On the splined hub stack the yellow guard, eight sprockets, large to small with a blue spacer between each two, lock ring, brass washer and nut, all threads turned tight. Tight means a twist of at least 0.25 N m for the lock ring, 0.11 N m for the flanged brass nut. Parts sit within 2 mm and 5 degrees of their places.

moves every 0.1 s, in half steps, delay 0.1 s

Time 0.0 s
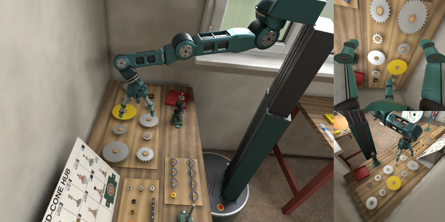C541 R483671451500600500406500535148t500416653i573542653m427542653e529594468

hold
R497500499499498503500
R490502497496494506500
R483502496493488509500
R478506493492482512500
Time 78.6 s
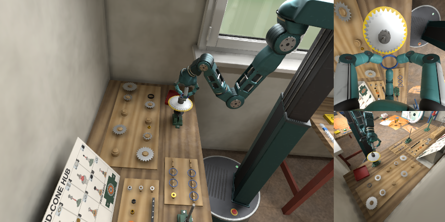C541 R543670488500600499576499435036t500474636i523513636m477513636e603658474

R491540549503512501500
R497542525
R499534509500502500500
R499522503
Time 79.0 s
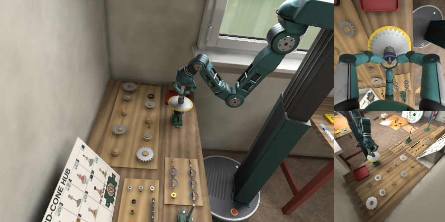C541 R542678495500600500572499431036t500474636i523513636m477513636e607659476

R498510501
hold
R500500500501500502500
hold
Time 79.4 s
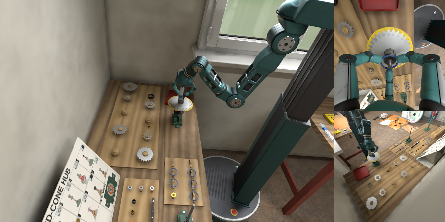C541 R541679495500600500572500430036t500474636i523513636m477513636e608660476

hold
hold
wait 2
R502502499497500497500i489495493m511495493
R502506499490500495500
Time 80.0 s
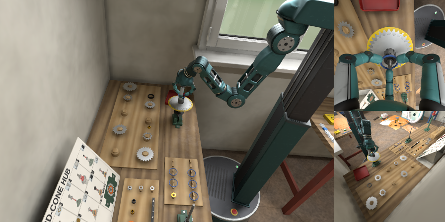C541 R542680495500600499572499430036t500474636i523513636m477513636e608660476

R502510499484500493500
R500512500486500497500t500505498i489495494m511495494
R500512500489500500500i489495494m511495494
R503510501i489495494m511495494
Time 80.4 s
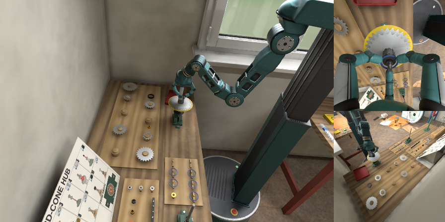C541 R542682495503599490572491431036t500474636i523513636m477513636e607659477

R501508502i489495493m511495493
R501506502i489495493m511495493
R501504502i489495493m511495493
Ri489495493m511495493
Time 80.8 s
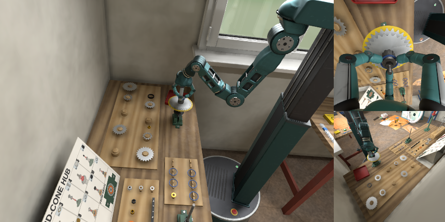C541 R542683495503599489572490431036t500474636i523513636m477513636e608659477

R500502500i489495493m511495493
R499502498i489495493m511495493
R499500496i489495493m511495493
R499500496i489495494m511495494
R499502496502500499500i489495494m511495494
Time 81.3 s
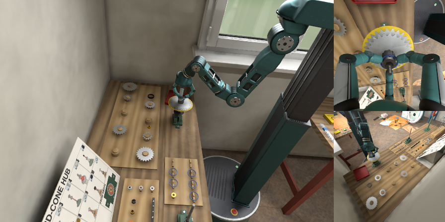C541 R542683495502599489572491431036t500474636i523513636m477513636e608659477

R499502496506500498500i489495494m511495494
R499502496510500498500i489495493m511495493
R499502496512500498500i489495493m511495493
R499504498512500498500i489495493m511495493
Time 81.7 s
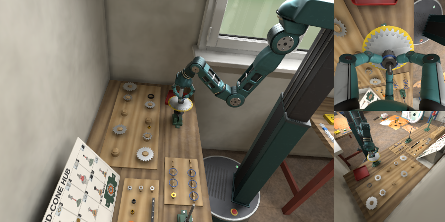C541 R542684495504600494571493430036t500474636i523513636m477513636e608660476

R499506498507500497500i489495494m511495494
R500508500504500499500i489495494m512495494
R500510500i489495494m512495494
R502514499i489495493m512495493
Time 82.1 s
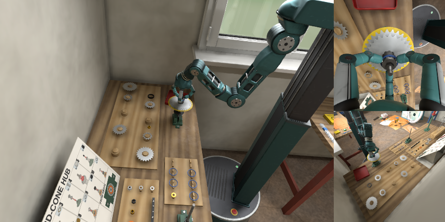C541 R542685495505600499571495430036t500474636i523513636m477513636e608660476

R502514499i489495493m512495493
R500512500i489495493m512495493
R500512500i489495493m512495493
R502512499i489495494m512495493
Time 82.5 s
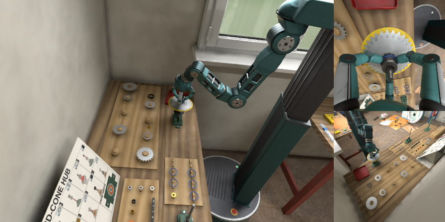C541 R542688495505600499571495430036t500474636i523513636m477513636e609660475

R502512499i489495494m512496493
R500512500i489495494m512496493
R500512500i489495494m512496493
R502508499i489495494m512496493
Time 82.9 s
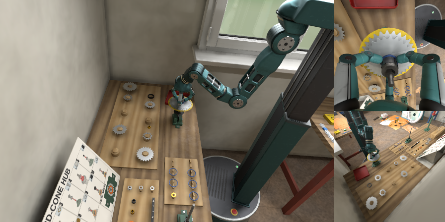C541 R542690495505600499571495430036t500474636i523513636m477513636e611660475

Ri489495494m512496493
Ri489495494m512496493
Ri489495493m512496493
Rt500505498i490496495m510496495
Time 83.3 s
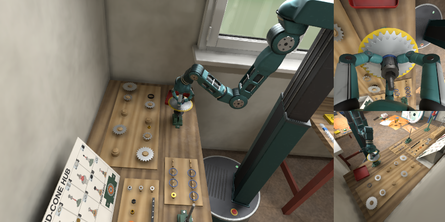C541 R542691495505600499571495430036t500474636i523513636m477513636e611660475

R500500500t500502499i496498498m504498498
R500500500500502500500t500499500i501500500m499500500
hold
R500500500500500500500t500498500i502501500m498501500
Rt500497500i503502500m497502500
R500498500t500495500i504502500m496502500
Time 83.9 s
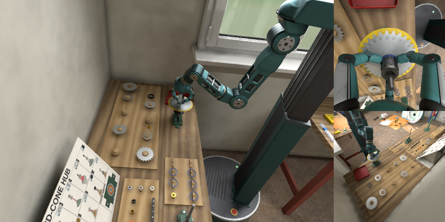C541 R542691495505600499571495430040t500472636i524514636m476514636e611660475

R500492500
R500486500t500497500
R498478501t500499500
R500474500500498500500
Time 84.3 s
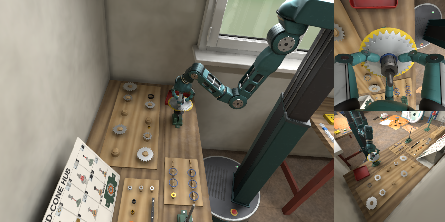C541 R542688495505600499571495430047t500468636i527516636m473516636e610660475

R500480500
Rt500501501
R500498500
hold
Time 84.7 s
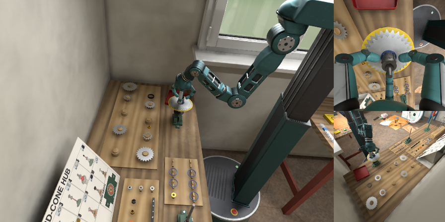C541 R542685495505600499572496430046t500469637i527516636m473516636e609660476

Rt500498501i502501502m498501502
R500492500501500504500t500495507i507504510m493504510
R500478500502500510500t500488515i512507516m488507516
R502462499502500510500t500484514i513508513m487508513
R502448499t500482508i515508507m485508507
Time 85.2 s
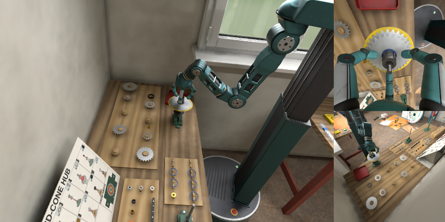C541 R542681495500600500572500430072t500457650i539522651m461522651e609660475

R500438500t500484502i514508502m486508502
R498436501499498498500
R498446501499496498500t500493500
R500460500502494499500
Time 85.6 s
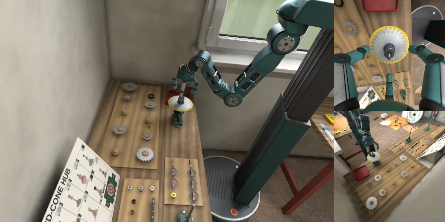C541 R542669495500600500573500431103t500441652i552530653m448530653e601658477

R501476502502494499500t500498500
R502486499
R500494500500498500500
hold
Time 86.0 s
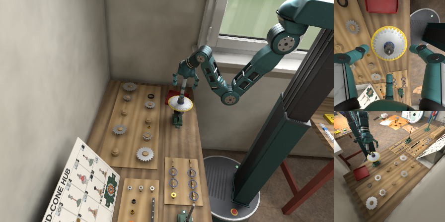C541 R542665495500600501575501434105t500439652i552530653m447530653e599657477

hold
hold
B502500499
B510500495
B522500488
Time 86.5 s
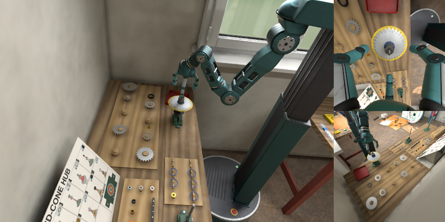C541 R542665495500600501575501433105t500439652i552530653m447530653e598657478

B536499481
B548499476
R491504505 B557499472
B563499469
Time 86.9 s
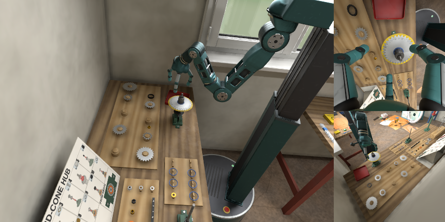C541 R532665505499600501571501429105t500439652i552530653m447530653e587657484

B566498464
B565498463
B561498465
B555499470
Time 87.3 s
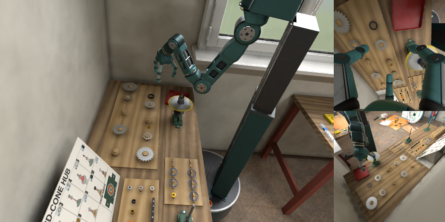C541 R508666529500600501563500422105t500439652i552530653m447530653e559657503

B546499474
B535499480
B521500487
R505496496
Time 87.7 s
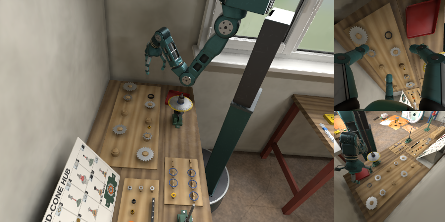C541 R496666545500600500557500418105t500439652i552530653m447530653e547657514

hold
hold
hold
hold
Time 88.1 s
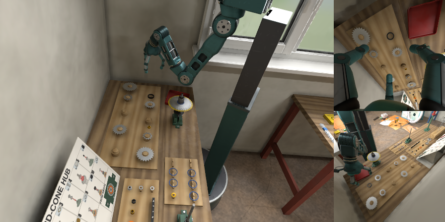C541 R496665544500600501557501418105t500439652i552530653m447530653e547657514

hold
hold
hold
R494508502
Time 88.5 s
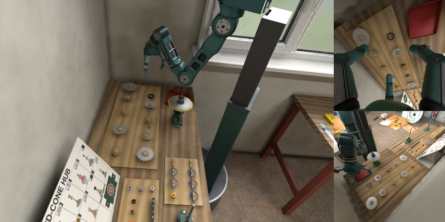C541 R495666545500600500557500418105t500439652i552530653m447530653e547657514

R482520509500502500500
R467536519
R456548525498502501500
R446560532498504501500
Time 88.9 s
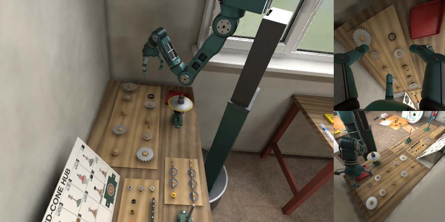C541 R492669547500600500556500417105t500439652i552530653m447530653e547657514

R438568535501504502500
R435572536503504501500
R435574536501506502500
R435574536501506502500
